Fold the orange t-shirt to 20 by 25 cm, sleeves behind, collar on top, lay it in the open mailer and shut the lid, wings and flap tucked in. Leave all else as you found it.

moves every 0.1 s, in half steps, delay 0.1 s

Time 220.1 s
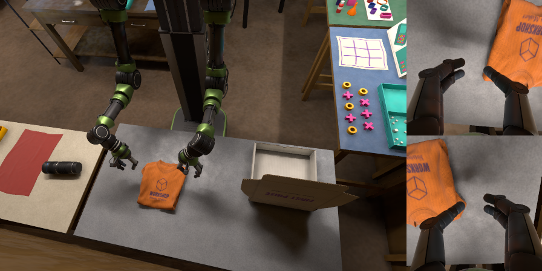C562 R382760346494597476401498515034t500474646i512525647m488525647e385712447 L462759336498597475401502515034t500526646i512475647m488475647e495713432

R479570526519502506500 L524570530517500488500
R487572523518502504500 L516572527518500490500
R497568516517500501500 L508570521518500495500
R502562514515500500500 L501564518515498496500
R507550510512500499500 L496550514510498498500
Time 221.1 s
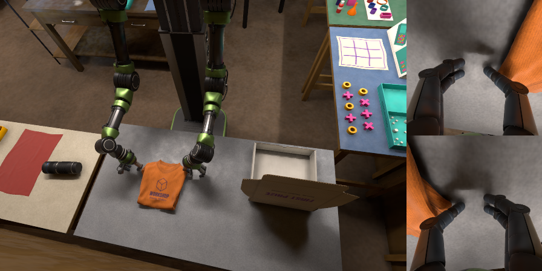C562 R380781351492599493401493515034t500474645i512525647m488525647e384710442 L465780343506599490401507515034t500526646i512475647m488475647e495712430

R522500499 L492500503
R524500500t500499500 L492498503
R526498501 L492498503
R526498501 L492498503
R526498501 L489498504
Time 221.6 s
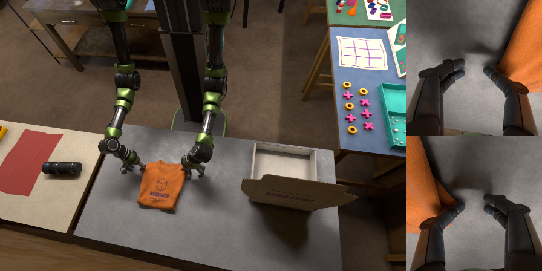C562 R385781351492599493401493515033t500474645i512525647m488525647e385710442 L464781343506599490401507515034t500526646i512475647m488475647e494712430

R524500500 L485498504
R524500500 L480498504
R523500502 L478498505
R523498502 L476498504
R523498502 L476498504
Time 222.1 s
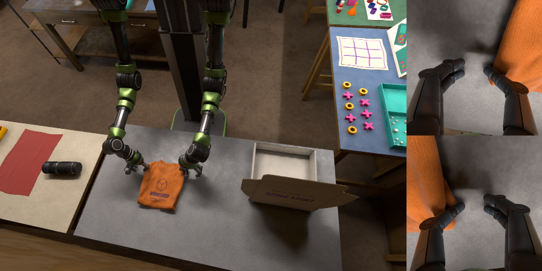C562 R390781351492599493401493515034t500474645i512525647m488525647e387710443 L460780343506599490401507515034t500526646i512475647m488475647e493712430

R523498502 L475500506
R522500501t500499501 L475500506
R522500501 L476498504
R519500502 L479498503
R514500502 L483498503
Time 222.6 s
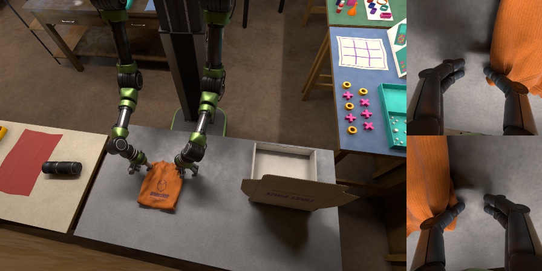C562 R394781350492599492401493515033t500475646i512525647m488525647e388710443 L455780344506599490401507515033t500526646i512475647m488475647e492712430

R511500500 L487500505
Rt500498500
R504500502t500497500
hold
hold
hold
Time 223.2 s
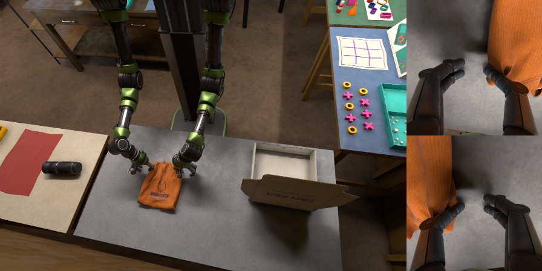C562 R396781350492599492401493515034t500474645i512525647m488525647e389710443 L453781344506599490401507515033t500526646i512475647m488475647e491711430

Lt500501500
R499498502 L504498502
R494496504 L509494500
R485490504 L516490499
R473484505 L525484498
R469474506497500501500t500501500 L532476497
R470462504495500502500 L529462494497500501500
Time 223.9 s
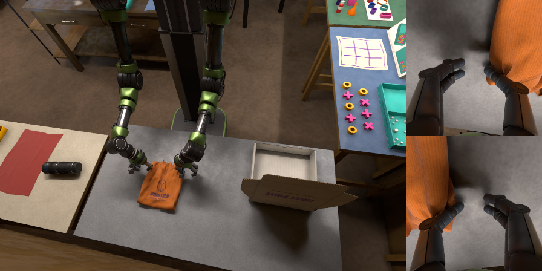C562 R393779351492599492401493515035t500472646i512525647m488525647e388711443 L456779344506599490401507515034t500526646i512475647m488475647e492712430

R475450502493500501500 L526450492493502501500
R480442500493500501500 L518440490490502502500
R487438499491500500500 L511438490490502502500
R498440495492500499500 L500438489492500503500
R508440493491500496500 L490440489493500506500
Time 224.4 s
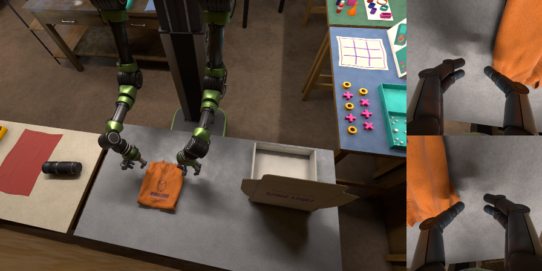C562 R389769351491599487401493515035t500473646i512525647m488525647e387712446 L460769342504599485401507515034t500526646i512475647m488475647e494712432

R515440491492498494500 L483440488494500508500
R518440490492498494500 L481442489494500508500
R517444492492500494500 L481446489494500508500
R514452493494500495500 L484452493495500506500
R511462494495500496500 L485460493
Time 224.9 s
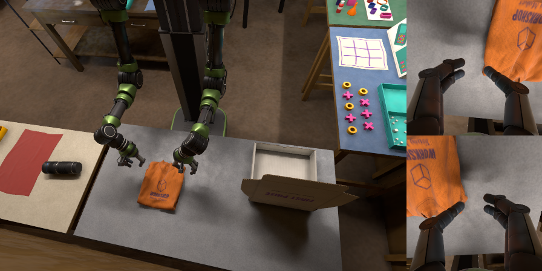C562 R392757348495598481401498515035t500473646i512525647m488525647e387712447 L456757339499598480401502515034t500526646i512475647m488475647e493712431

R508472497 L489472495498500504500
R505484498498500499500 L495482498
R504492502498500499500 L497492501499500502500
R502496501
hold
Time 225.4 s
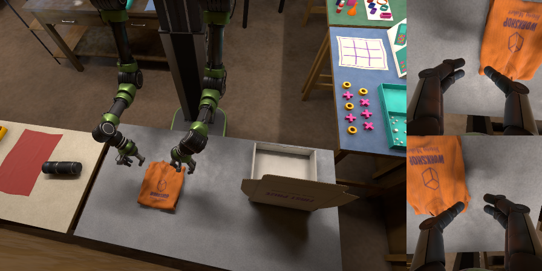C562 R393753347497598480401500515035t500473646i512525647m488525647e388712447 L455753338497598479401500515034t500526646i512475647m488475647e493712430

hold
R502502501t500499500i500501500m500501500 L497504501499500502500i500499500m500499500
R506508501499500497500t500497500i500503500m500504500 L495508502t500503500i500497500m500497500
R511516500i500503500 L490518502500500504500
R513524499498500495500t500497500i500504500m500504500 L486524502499500506500t500503500i500496500m500496500
R516532499496500494500t500496500i500504500m500504500 L481530502499500508500t500503500i500496500m500496500
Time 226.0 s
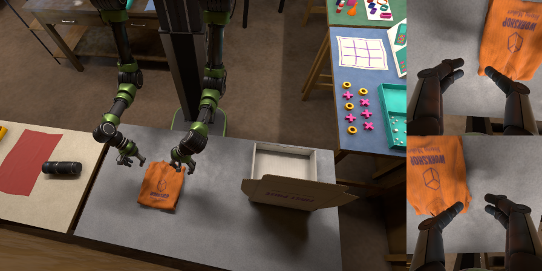C562 R394754347498598479401501515039t500471646i512527647m488528647e388712447 L454754338496598479401499515038t500529646i512473647m488473647e493712431

R519536498495500491500i500504500 L477534503499500508500t500503500i500496500
R521538497495500491500t500495500i500505500m500505500 L476538504499500508500t500504500i500496500m500496500
R523540497497500492500 L474540504498500510500i500497500
R521540497497500492500t500494500i500506500m500506500 L474540504498500510500t500505500i500496500m500495500
R521540497495500491500t500497500i500504500m500504500 L477540503498500510500
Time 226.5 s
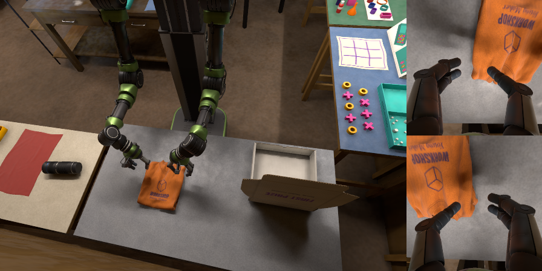C562 R398762346503597477401506515051t500466646i512533647m488533647e388713448 L449761338490597479401494515048t500533646i512468647m488468647e493712432

R521536498495500491500t500495500i500506500m500505500 L479536503498500510500t500504500i500495500m500495500
R519532498i500504500 L481532502499500508500t500503500
R514526498498500495500t500496500i500504500m500504500 L486526502499500506500t500503500i500497500m500497500
R512520499 L488518501500500504500
R506510501497500497500 L493510501
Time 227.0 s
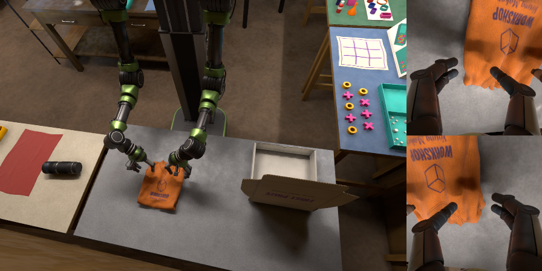C562 R402769345507596475402511515063t500460646i512540647m488539647e388713448 L445769338485596478402488515059t500538646i512463647m488462647e492712432

R504504502
L498500504499500502500
hold
hold
hold
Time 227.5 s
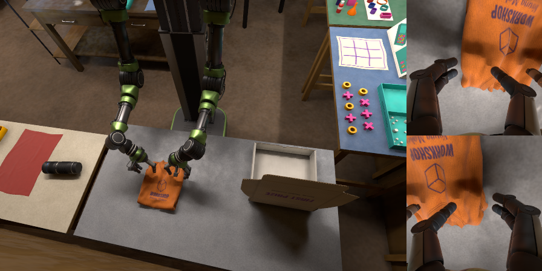C562 R403771345509596474402513515065t500458646i512541647m488541647e388713448 L444770339483596478402486515061t500539646i512462647m488462647e492712432

R499506502503500499500 L502508501503500499500
R500514500504500500500 L500516500
R500522500506500501500 L500522500505500498500
R502524501506500501500 L500524500505500498500
R502524501505500498500 L499524502505500498500
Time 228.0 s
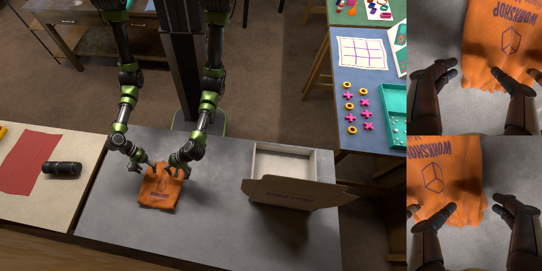C562 R403773345509597476402513515065t500458646i512541647m488541647e388712447 L444772338484596479402486515061t500539646i512462647m488462647e492712431

R501524503505500498500 L501524503505502498500
R499524502505500498500 L501524503505502498500
R499522502504498500500 L499522502505502498500
R502516501503498499500t500505500i500497500m500497500 L497516501504500500500t500496500i500503500m500503500
R504508500t500503500 Lt500497500
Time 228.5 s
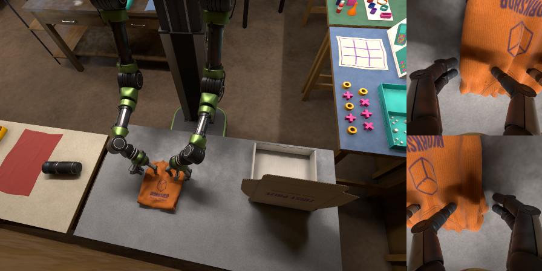C562 R403778345510597480402513515065t500458646i512541647m488541647e388711444 L444778338485597483402487515061t500539646i512462647m488462647e491710428

R506502501502500496500t500506499i500495499m500495499 L495504502501500503500t500495499i500504499m500504499
R508500501t500514497i500489498m500489498 L494500504t500485497i500512498m500512498
R508498501500500496500t500501500i500499500m500499500 L494498504500500504500t500474493i500520496m500520496
R508498501t500510499i500492500m500492500 L494498504t500472490i500523494m500523494
R508498501498500495500t500518496i500485498m500485498 L495498502500500504500t500481494i500517496m500517496
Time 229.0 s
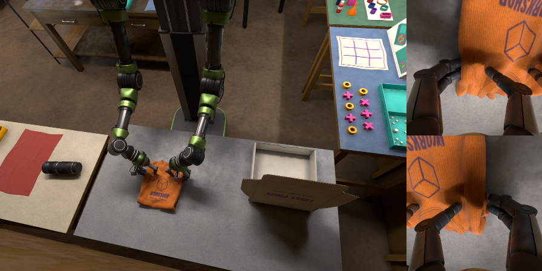C562 R404779345512597481402515515047t500469644i512533646m488533646e388710443 L443779339484597485402486515032t500524643i512474645m488474645e491710427

R508500501t500526492i500479495m500479495 L495500502500500504500t500493499i500509499m500509499
R506500501498500495500t500522492i500482495m500481495 L495498502500500504500t500502503i500500502m500500502
R506498501500500496500t500512497i500490498m500490498 L495498502500500504500t500509504i500492503m500493503
R504498500498500495500t500503501i500498501m500498501 L495498502500500504500t500513505i500488504m500489504
R506498501499500493500t500500502i500500502m500501502 L495500502501500507500t500509504i500491503m500492503
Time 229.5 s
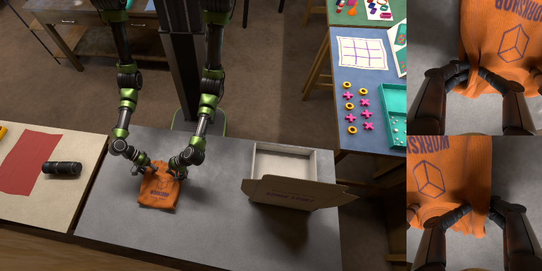C562 R406779344515597480403518515008t500488640i512514642m488513642e388710443 L441779339480597485403483515012t500515642i512487643m488486644e491710427

R506500501499500493500t500497502i500502502m500502502 L495500502501500507500t500506503
R508500501500500491500t500494503i500503502m500503502 L495498502501500507500t500500501i500501500m500501500
R506500501500500491500t500492503i500505502m500505502 L494498504501500507500t500494498i500505499m500504499
R506498501498500490500t500495502i500503501m500503501 L494500504500500509500t500485495i500511497m500511497
R506498501499500488500t500502500i500498500m500498500 L495500502500500509500t500478490i500517494m500517494
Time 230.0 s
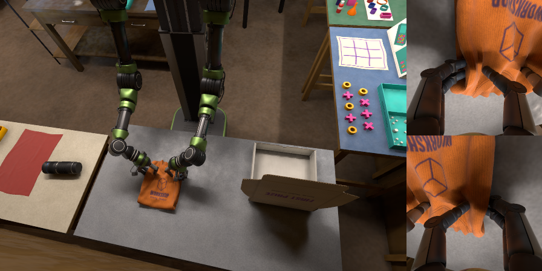C562 R407779344520596479404523514018t500482644i512518646m488518646e388710442 L440779339476596486404478515025t500522645i512480646m488480646e491710426

R506498501497500488500t500510497i500492498m500492498 L495500502501500512500t500477489i500518493m500519493
R506498501498500486500t500518492i500486495m500485495 L495498502501500513500i500514495m500515495
R506498501497500483500t500523488i500481492m500481492 L495498502502500514500t500486494i500512496m500512496
Rt500517492i500486494m500485494 Lt500488495i500510497m500511496
R504500502t500513494i500489496m500488495 Lt500489496i500509497m500509497
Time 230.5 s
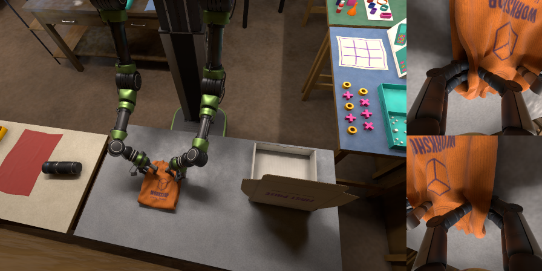C562 R408779344529593478406532514006t500489642i512512644m488512644e386710442 L438779339468594487406470515003t500510641i512490643m488490644e492710426

Rt500512495i500491497m500490496 Lt500490497i500508498m500508498
Rt500514494i500489496m500488496 Lt500488495i500509497m500510497
Rt500519491i500485494m500484494 Lt500483491i500514494m500515494
Rt500520490i500484494m500483493 Lt500481490i500515493m500516493
Rt500520489i500484493 Li500516493m500517493
Ri500483493m500482492 Lt500480489m500517492
Li500517493
hold
hold
Rt500521489
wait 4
L499500502
hold
hold
hold
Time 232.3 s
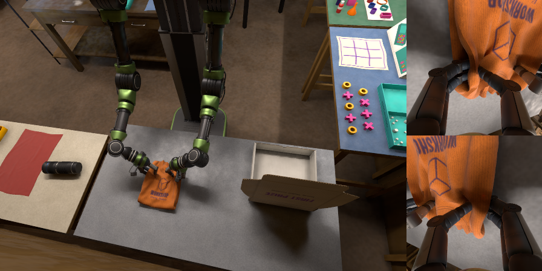C562 R409779344532592477407535514005t500489642i512511645m488511645e386710441 L438779339466593488406468515002t500510642i512490645m488491645e492709425

hold
R499494502 L499496502
R500488500 L499490502497500501500
R500480500498500499500 L500482500
R501474498 L500474500
R501468498496500500500 L501468498497500501500
R499464497 L499462497496500500500
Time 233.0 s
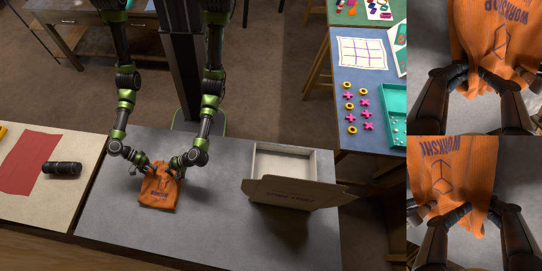C562 R409776343532592477407535514005t500489642i512511645m488511645e386710442 L438776339466593486406468515002t500510642i512490645m488491645e492710426

R499460497496500500500 L500460496495500502500
R499460497496500500500 L500460496
R499462497496500500500 L499462497497500501500
R501466498 L501466498497500501500
R501472498497500501500 L500472500497500501500
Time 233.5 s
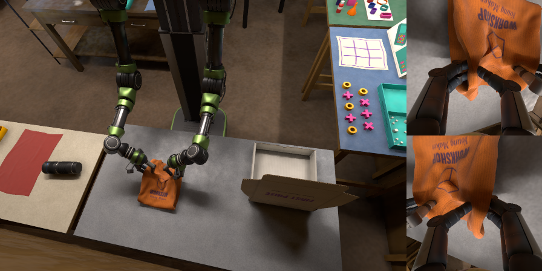C562 R409769342531591474407535512005t500489642i512511645m488511645e386711444 L438769338466592484407468516002t500510642i512490645m488491645e492711428

R501478498 L500478500
R500486500
R500492500498500499500 L500492500
L500496500498500499500
hold
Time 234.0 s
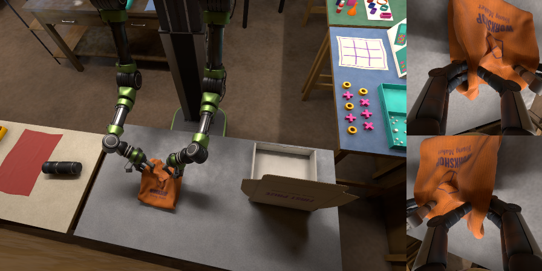C562 R409766342531591473407535512005t500489642i512511645m488511645e387711444 L438766337465592483407468516002t500510642i512490645m488491645e493711428

hold
hold
R499494502 L500494500
R500490500 L500490500
R499482497497500501500 L499482497497500501500
R500476496 L500476496
